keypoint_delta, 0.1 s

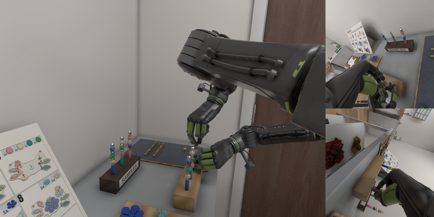R 123 334 643, -89 37 27, -29 -1 -96, 1, tips 16 35 124, 17 55 126, 7 45 62, -10 43 56, -22 41 51. L 124 249 647, 0 100 0, 84 0 55, 5, tips 15 -36 125, 24 -56 126, 7 -55 126, -10 -40 66, -21 -39 59. Base. Camera 404, 1 21 98, 100 -3 0

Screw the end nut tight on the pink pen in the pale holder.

R500500500499501496502501504t502515495i501484493m500500500r500500500l501500500 L500500500497501497504501504t500493497i500503499m499503498r500500500l500500500 B500500500
